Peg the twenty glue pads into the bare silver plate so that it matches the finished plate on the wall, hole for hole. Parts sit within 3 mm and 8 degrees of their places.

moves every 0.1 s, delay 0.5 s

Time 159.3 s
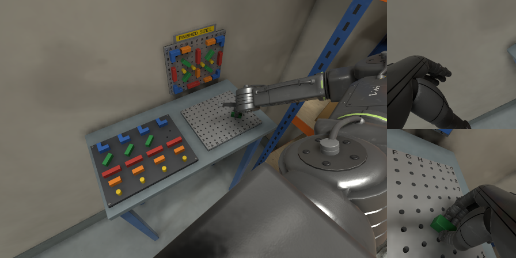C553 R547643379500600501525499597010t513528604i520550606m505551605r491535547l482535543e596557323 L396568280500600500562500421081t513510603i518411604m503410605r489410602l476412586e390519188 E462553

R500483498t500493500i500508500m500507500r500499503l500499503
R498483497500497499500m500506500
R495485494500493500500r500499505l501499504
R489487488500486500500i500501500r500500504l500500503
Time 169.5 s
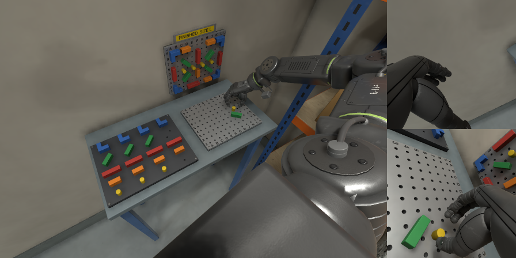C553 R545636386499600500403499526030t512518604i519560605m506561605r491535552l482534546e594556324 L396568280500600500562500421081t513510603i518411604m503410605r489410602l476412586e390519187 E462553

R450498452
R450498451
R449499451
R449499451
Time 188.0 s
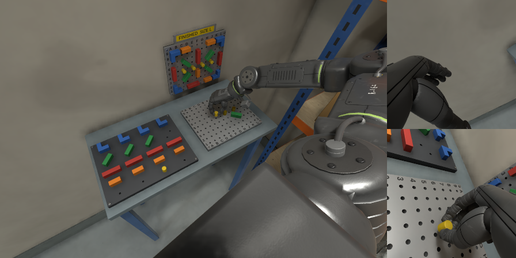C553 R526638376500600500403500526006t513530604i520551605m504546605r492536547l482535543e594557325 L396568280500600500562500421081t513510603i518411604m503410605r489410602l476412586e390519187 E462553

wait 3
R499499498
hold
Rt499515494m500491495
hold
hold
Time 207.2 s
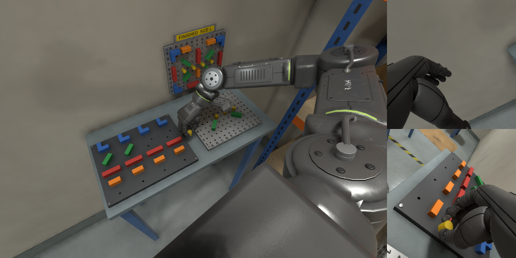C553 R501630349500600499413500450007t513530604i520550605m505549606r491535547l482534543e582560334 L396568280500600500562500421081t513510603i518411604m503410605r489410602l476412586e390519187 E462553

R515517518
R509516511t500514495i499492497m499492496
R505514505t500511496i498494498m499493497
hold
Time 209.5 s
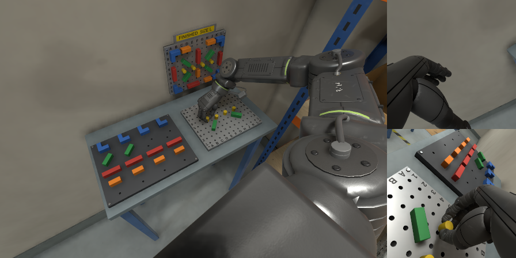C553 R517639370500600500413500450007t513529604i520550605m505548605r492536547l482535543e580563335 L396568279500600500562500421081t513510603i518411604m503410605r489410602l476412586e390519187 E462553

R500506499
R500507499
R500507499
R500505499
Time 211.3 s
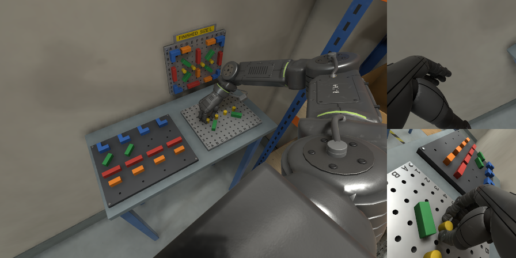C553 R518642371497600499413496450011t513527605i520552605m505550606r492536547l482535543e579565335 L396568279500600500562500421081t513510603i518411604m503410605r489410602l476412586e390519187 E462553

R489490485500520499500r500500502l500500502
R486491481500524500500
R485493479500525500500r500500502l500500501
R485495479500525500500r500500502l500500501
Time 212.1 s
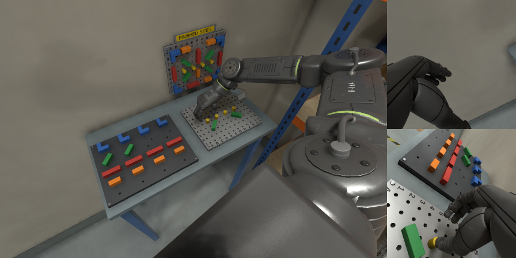C553 R514635367498600500405498468030t513518605i520560605m505561606r492534553l482533548e586560331 L396568279500600500562500421081t513510603i518411604m503410605r489410602l476412586e390519187 E462553

R485498479499525500500
R484498479499525501500
R485499480500526500500
R485499480500526500500
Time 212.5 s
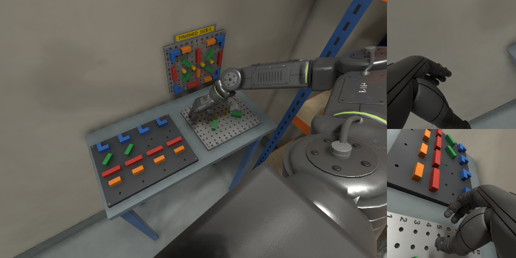C553 R510633361499600501400499496030t513518605i520560605m505561606r492534554l482533549e590558328 L396568280500600500562500421081t513510603i518411604m503410605r489410602l476412586e390519188 E462553

R485499480500526500500
R484499481500526501500
R484500481500527501500e484510511
R484501481501527501500
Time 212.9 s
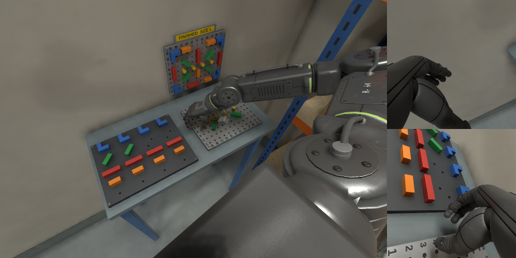C553 R505633355500600500403500524030t513518605i520560605m505561606r492534555l482533550e591558327 L396568280500600500562500421081t513510603i518411604m503410605r489410602l476412586e390519188 E462553

R485501481501526500500
R485503481500526500500
R486505481500525500500
R487506482500521500500
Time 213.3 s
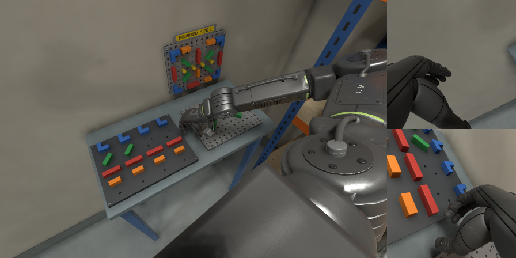C553 R500633348500600500413500550030t513518605i520560605m505561606r492534555l482533550e589560329 L396568280500600500562500421081t513510603i518411604m503410605r489410602l476412586e390519188 E462553

R489507485500516500500
R492507489500510500500
R496507493500506500500
R498505496
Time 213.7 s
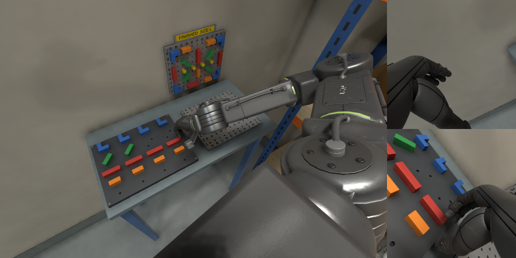C553 R495634342500600500432500573030t513518605i520560605m505561606r492534555l482533550e582564333 L396568280500600500562500421081t513510603i518411604m503410605r489410602l476412586e390519188 E462553

hold
hold
hold
hold
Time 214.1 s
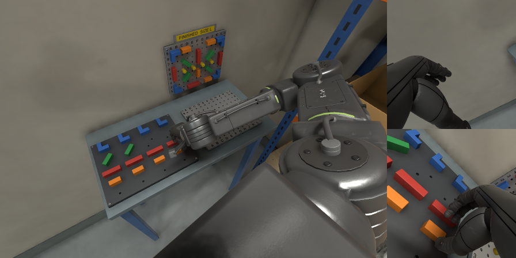C553 R491636338500600500447500585030t513518605i520560605m505561606r492534555l482533550e574571336 L396568280500600500562500421081t513510603i518411604m503410605r489410602l476412586e390519188 E462553

hold
hold
hold
R502500500
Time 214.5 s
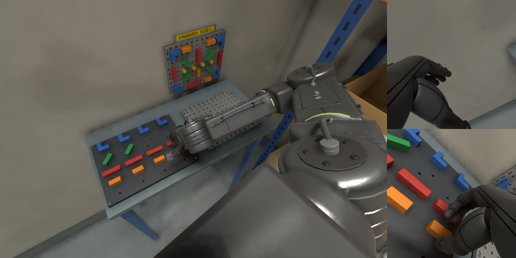C553 R490638337500600500450500587030t513518605i520560605m505561606r492534555l482533550e573572336 L396568280500600500562500421081t513510603i518411604m503410605r489410602l476412586e390519188 E462553

hold
hold
R501499499
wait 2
R500505499t500506500i500495500m501494500
R500511498
R500514498t500506500i500495500m500494499
R500513499t500505500i500494500m500493499
Rt500505500i500495500m500494500
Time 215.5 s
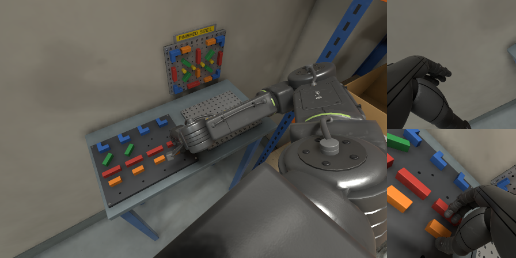C553 R491638337500600500450500587030t513518605i520560605m505561606r492534555l482533550e573572336 L396568280500600500562500421081t513510603i518411604m503410605r489410602l476412586e390519188 E462553

Rt500505500i500494500m500495500
Rt500505500i500494500m500500499
Rt500504498i499497499m500497498
Rt501511496i498495497m499494497r500500498l501500499
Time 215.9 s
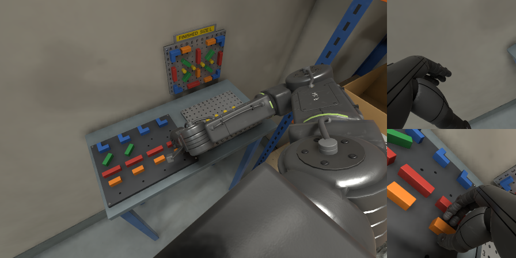C553 R490641337500600500450500587019t513524605i520555605m505555605r492534555l482533550e572573336 L396568280500600500562500421081t513510603i518411604m503410605r489410602l476412586e390519188 E462553

Rt501517493i498492496m499490496l501500498
R501500499t502518493i498491496r500500498
Ri499491497r500500498l500500498
R501498499t502516494r500500498l500500498
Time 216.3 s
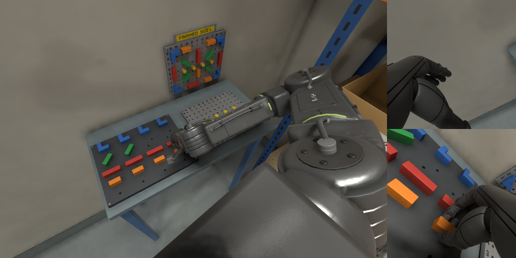C553 R490642337500600500450500587012t513527605i521551606m505552605r492534555l482533550e572574336 L396568280500600500562500421081t513510603i518411604m503410605r489410602l476412586e390519188 E462553

R501495499r500500498
R501491499r500500498l500500498
R501487500e500491503
R502483502t501516494r500500498l500501498e503489502
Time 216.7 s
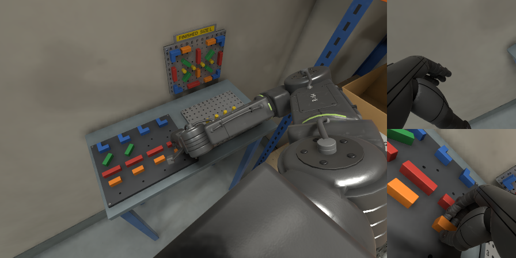C553 R490642337500600500450500587010t513528604i520551605m505551605r492534553l482533548e572574336 L396568279500600500562500421081t513510603i518411604m503410605r489410602l476412586e390519188 E462553

R504480505
R508478512r500500498l500501498
R514478521
R521481533
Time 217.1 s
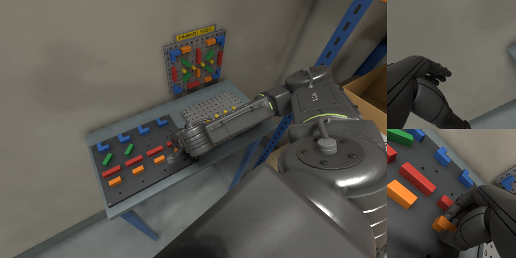C553 R490641337500600500450500587010t513528604i520551605m505551605r492534551l482533546e572574336 L396568279500600500562500421081t513510603i518411604m503410605r489410602l476412586e390519187 E462553

R527485543r499501499l500501499
R532490551500500500500
R535495555
R536497557
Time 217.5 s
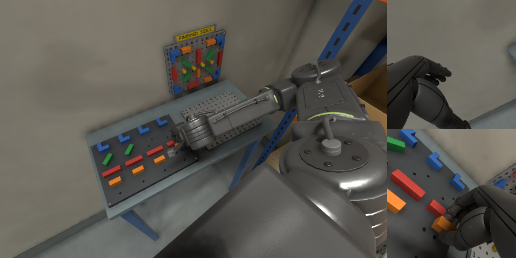C553 R492635339500600500450500587010t513528604i520551605m505551605r492534549l482534544e574570336 L396568280500600500562500421081t513510603i518411604m503410605r489410602l476412586e390519188 E462553

R536498557r500501499
R536499558
R536499558
R537499558
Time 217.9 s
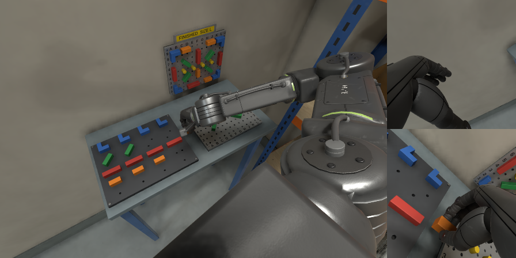C553 R500631353500600500450500587010t513528604i520551605m505551605r491535548l482535543e583563333 L396568280500600500562500421081t513510603i518411604m503410605r489410602l476412586e390519188 E462553

R536499557
R535501555
R533503552
R529508546
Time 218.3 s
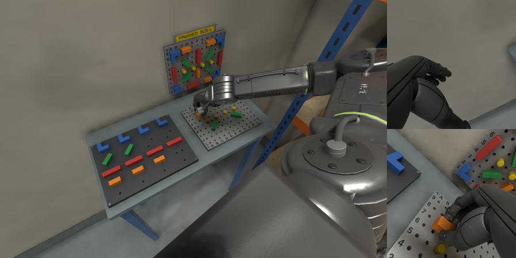C553 R512631372500600499450501586010t513528604i520551605m505551605r491536547l482535542e590559328 L396568280500600500562500421081t513510603i518411604m503410605r489410602l476412586e390519188 E462553

R524512538
R518515528e487506509
R512517519e487505509
R508515511
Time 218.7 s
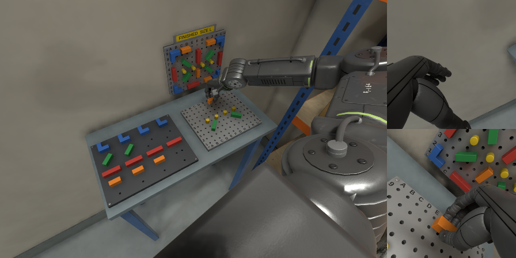C553 R523631390500600499450501587010t513528604i520551605m505551605r491536547l482535542e591558328 L396568280500600500562500421081t513510603i518411604m503410605r489410602l476412586e390519187 E462553

R504514505
R502509501
hold
hold
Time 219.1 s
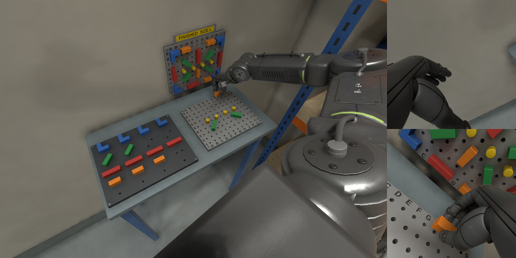C553 R531635403500600499450501587010t513528604i520551605m505551605r491536547l482535542e587560330 L396568279500600500562500421081t513510603i518411604m503410605r489410602l476412586e390519187 E462553

hold
R500499499
hold
hold
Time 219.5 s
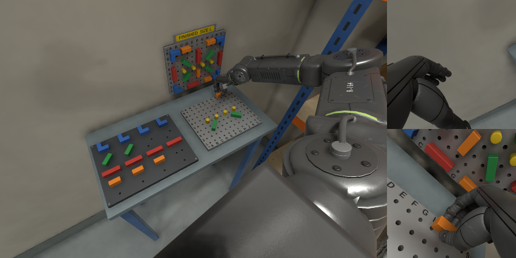C553 R532639405500600500450500587010t513528604i520551605m505551605r491536547l482535542e585561332 L396568279500600500562500421081t513510603i518411604m503410605r489410602l476412586e390519187 E462553

hold
R499499497501499499500
R499501497
R499503497501499499500
R500505498
R500506499
R500507499
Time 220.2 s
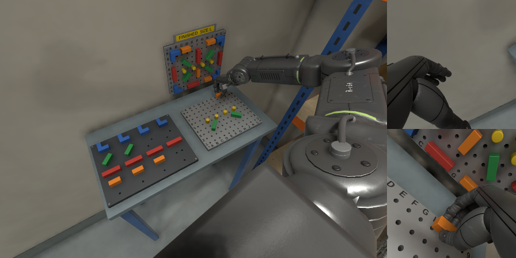C553 R532639405500600500450500587010t513528604i520551605m505551605r491536547l482535542e584561332 L396568279500600500562500421081t513510603i518411604m503410605r489410602l476412586e390519187 E462553

R500505499
hold
hold
hold
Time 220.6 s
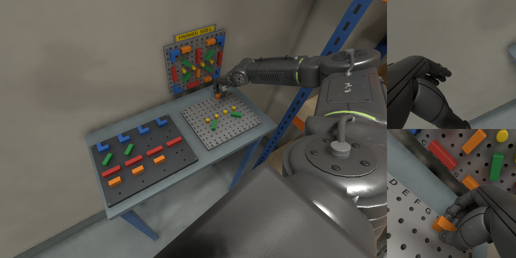C553 R532641405501600501449500586010t513528604i520551605m505551605r491536547l482535542e584561332 L396568279500600500562500421081t513510603i518411604m503410605r489410602l476412586e390519187 E462553

Rt501512496i498493498m500494498
R500498499t500503499i500498499m500498499
Rt500499500i500501500m500501500
Rt500499500i501502500m500501500
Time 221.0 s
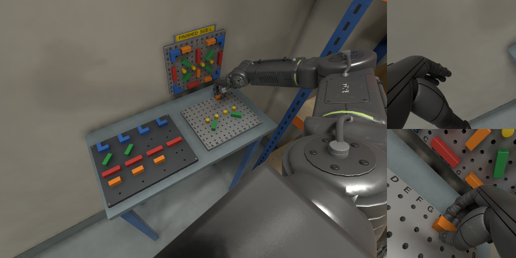C553 R532642405501600501449500586010t513528604i520551605m505551605r491536547l482535542e583562332 L396568279500600500562500421081t513510603i518411604m503410605r489410602l476412586e390519187 E462553

R500495499t500499500i500502500m500502500
R500491498t500498500i500503500m500503500
R500486498t500494500i500506500m500507500r500500501l500500501
R500483498t500493500i500507500m500507500r500499503l500499503
R498483497t500494500r500497504l501497504
R496485493m500503500r500499505l500499503
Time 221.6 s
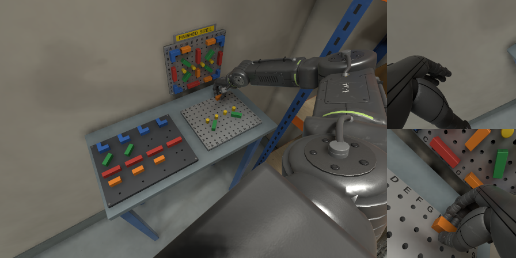C553 R532642405501600501449500586013t513526604i520552605m505552605r491536547l482535542e584562332 L396568279500600500562500421081t513510603i518411604m503410605r489410602l476412586e390519187 E462553

R490488486l501498503
R485489478r500500503
R476491468l501499502
R470492458r500500502
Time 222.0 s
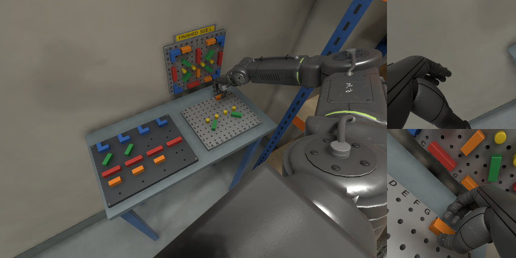C553 R532639405501600501449500586024t513521604i520557605m505558605r491535548l481535543e585561332 L396568279500600500562500421081t513510603i518411604m503410605r489410602l476412586e390519187 E462553

R465495452r500500502l500500501
R464497449l500500501
R462498449
R462499449
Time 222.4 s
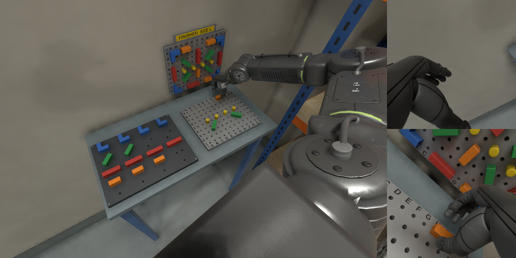C553 R530635401501600501449500586029t512518604i520560605m505561605r491534553l482532547e587559330 L396568279500600500562500421081t513510603i518411604m503410605r489410602l476412586e390519187 E462553

R462499448499500501500l500501501
R463499448
R463499448e482508511
R463499449
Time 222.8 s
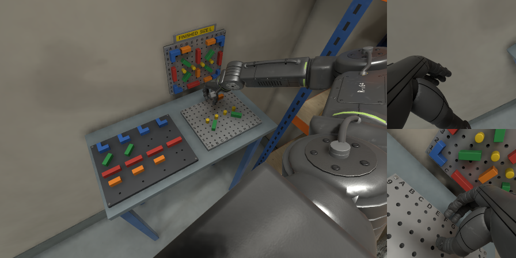C553 R519633388501600501449500586030t512518604i520560605m505561605r492534555l482532549e589559329 L396568280500600500562500421081t513510603i518411604m503410605r489410602l476412586e390519188 E462553

R463499449
R463499449
R463500448
R463500448
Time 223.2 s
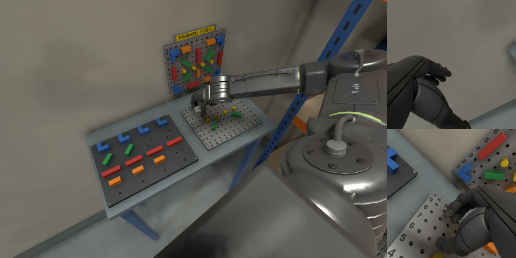C553 R507633371501600501449500586030t512518604i520560605m505561605r492534555l482533550e586561331 L396568280500600500562500421081t513510603i518411604m503410605r489410602l476412586e390519188 E462553

R463501449
R464501450e453520512
R467504455499501501500e449509513
R473506462e447491516
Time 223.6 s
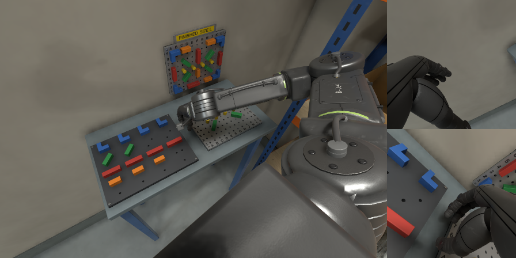C553 R495633355501600501449500586030t512518604i520560605m505561605r492534555l482533550e579565335 L396568280500600500562500421081t513510603i518411604m503410605r489410602l476412586e390519188 E462553

R480507473e453484514
R487508482e463485510
R493507489e475489506
R497506493e484493503
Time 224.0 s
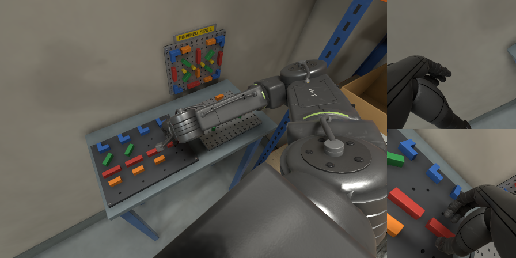C553 R483633339501600500449500586030t512518604i520560605m505561605r492534555l482533550e566572339 L396568280500600500562500421081t513510603i518411604m503410605r489410602l476412586e390519188 E462553

R500504496e492495502
hold
hold
hold
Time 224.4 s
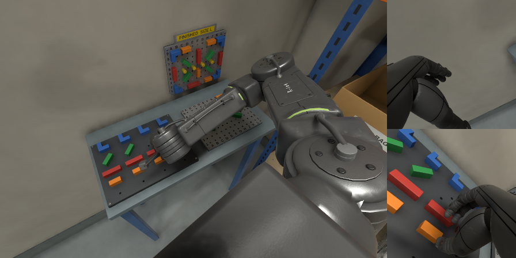C553 R475636329500600500450500587030t512518604i520560605m505561605r492534555l482533550e551570343 L396568279500600500562500421081t513510603i518411604m503410605r489410602l476412586e390519188 E462553

R501506500t500502500i499498500m500497500
R501512500t500505500i499496500m500495500
R501515499i500496500
R500513499t500504500i500496500m500495500
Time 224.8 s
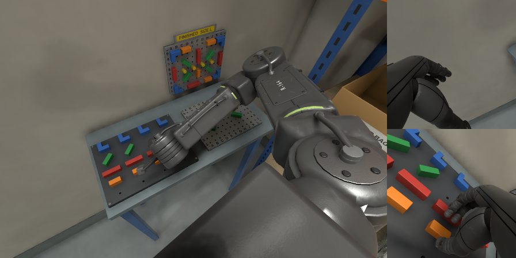C553 R474637327500600500450500587030t512518604i520560605m505561605r492534555l482533550e547568344 L396568279500600500562500421081t513510603i518411604m503410605r489410602l476412586e390519188 E462553

R501508499t500504500i500496500m500495500
Ri500496500m500495500
R501501500t500504500i500496500m500495500
Rt500504500i500496500m500497500
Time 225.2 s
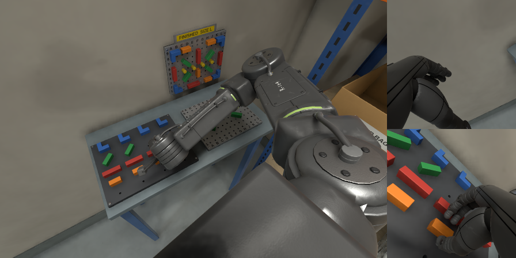C553 R474640327500600500450500587024t513521604i520558605m505557605r492534555l482533550e547569344 L396568279500600500562500421081t513510603i518411604m503410605r489410602l476412586e390519188 E462553

Rt500504500i500495500m500501500
Rt500501500i500499500m500498499
Rt501507498i499497499m500495498r500500499l501500499
Rt501514495i499494497m500491496r500500497l501500498
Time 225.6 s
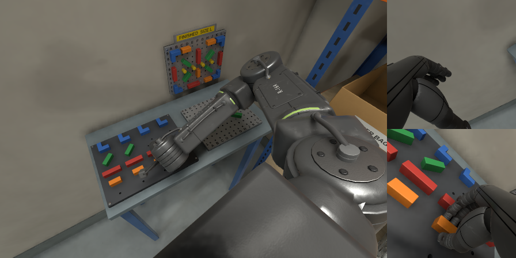C553 R474642327500600500450500587015t513525604i520553605m505552605r492534555l482533550e547571344 L396568279500600500562500421081t513510603i518411604m503410605r489410602l476412586e390519187 E462553

R501498499t502518494i498492497m500490496
R501495499t502516494l500500498
R501491499t502517494i499491497m499490496r500500498l500500498
R501487500i499491497r500500498
R502483502r500500498l501500498
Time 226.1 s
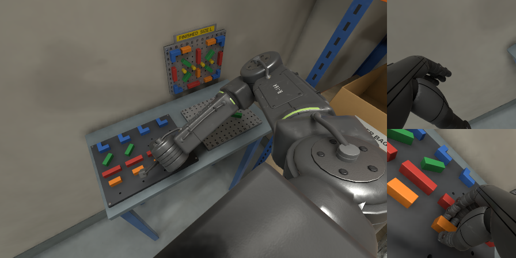C553 R474643327500600500450500587013t513526605i520552606m505552606r492534555l482533550e547571344 L396568279500600500562500421081t513510603i518411604m503410605r489410602l476412586e390519188 E462553

R504479505e503480504
R508478513t501517494r500500498l500500498e509471505
R512477522
R519480533
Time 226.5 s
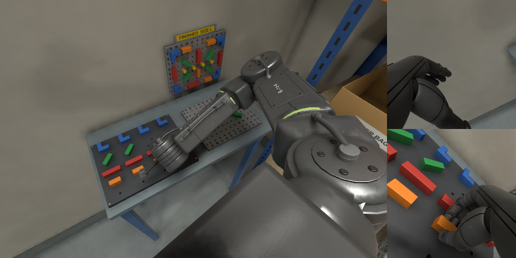C553 R474642327500600500450500587010t513528604i519551605m506551605r492533552l482533547e547570344 L396568279500600500562500421081t513510603i518411604m503410605r489410602l476412586e390519187 E462553

R524484542r500501498l500501498
R528490548
R529495551
R529498551
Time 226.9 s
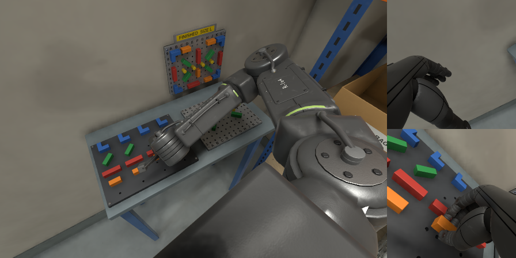C553 R474636328500600500450500587010t513528604i520551605m505550605r492533551l483533546e548565345 L396568279500600500562500421081t513510603i518411604m503410605r489410602l476412586e390519188 E462553

R528499551
R528499551501500500500r500501499l500501500
R528499551
R529499551
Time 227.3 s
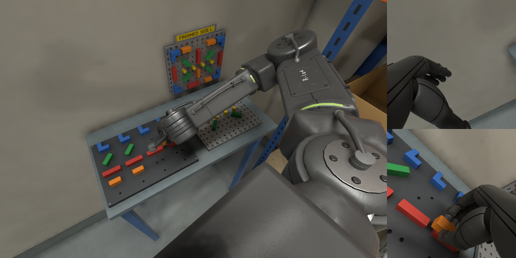C553 R480631339500600499450500587010t513528604i520551605m505550605r492534549l482534544e561558344 L396568279500600500562500421081t513510603i518411604m503410605r489410602l476412586e390519187 E462553

R529500551
R529502551r499501500
R528504550e505495498
R525508545
